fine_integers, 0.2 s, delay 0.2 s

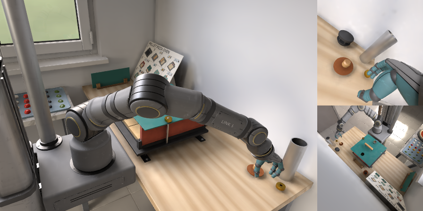R 544 -320 67, -1 0 -100, 94 -35 -1, 42, tips 13 12 104, 18 66 105, 4 67 105. Base. Camera -42 -590 601, 45 75 -48, 87 -50 4
54414,-31992,6663,-25726,-17895,46,4216,1287,1194,10448,1758,6650,10539,364,6689,10546,0,0,0

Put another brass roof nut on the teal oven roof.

59370,-34932,6771,-25720,-17898,46,4203,1314,1189,10442,1754,6621,10543,367,6698,10544,1,7,0
